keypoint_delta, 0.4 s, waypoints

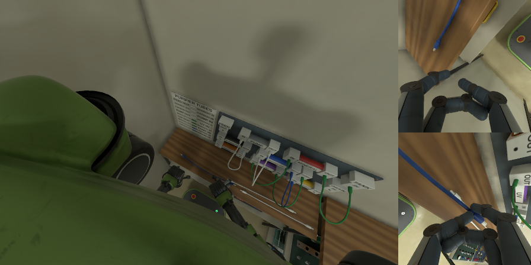R 193 945 139, 63 70 33, 63 -71 30, 0, tips 0 6 136, 12 19 146, -12 -20 98. L -157 964 213, -16 85 50, 6 52 -85, 0, tips 0 -3 139, 12 -34 146, -12 21 98. Base. Camera 1795, 0 87 50, 100 0 0

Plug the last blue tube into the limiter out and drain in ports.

R532544492491514479493517482t500515489i500474488m500499500 L518508535498496505499495505t500499500i500500500m500501500 B500500500
